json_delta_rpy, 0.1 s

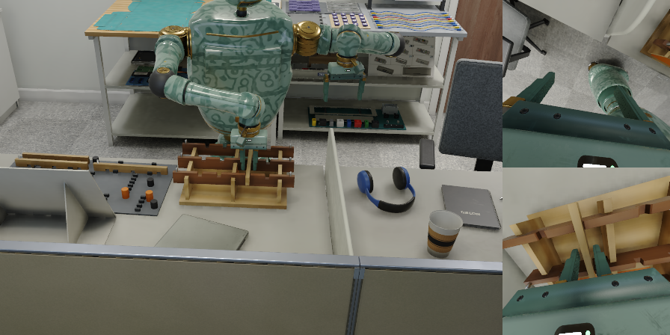R 546 -26 107, -1 1 -100, -19 -98 0, 26. L 333 327 234, 0 0 -100, 0 -100 0, 110. Base. Camera 2011 -216 1007, -84 11 -52, 13 99 1

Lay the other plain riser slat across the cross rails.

{"right": {"position": {"x": -0.2, "y": -2.6, "z": 11.6}, "rotation": {"roll": 0.0, "pitch": 0.1, "yaw": 0.6}}}
